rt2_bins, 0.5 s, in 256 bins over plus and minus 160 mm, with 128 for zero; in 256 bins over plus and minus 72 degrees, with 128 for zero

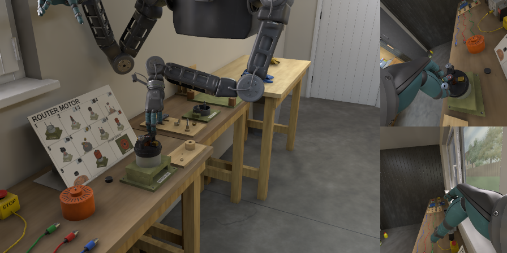R 475 -318 1426, 56 55 -62, 83 -40 39, 96, tips 15 -12 123, 21 106 124, 4 106 125, -13 107 122. L 347 -87 1026, 1 -1 -100, -86 -51 0, 20, tips 15 -29 125, 24 -64 126, 6 -64 125, -10 -40 66. Base. Camera 1327 596 1548, -81 -43 -40, -47 88 -1

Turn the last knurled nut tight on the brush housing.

0 128 128 128 128 128 128 0 128 128 128 128 128 128 128 128 128 128 128 128 128 129 128 128 128 118 253 129 121 126 127 131 127 128 131 127 128 128 127 128 128 128
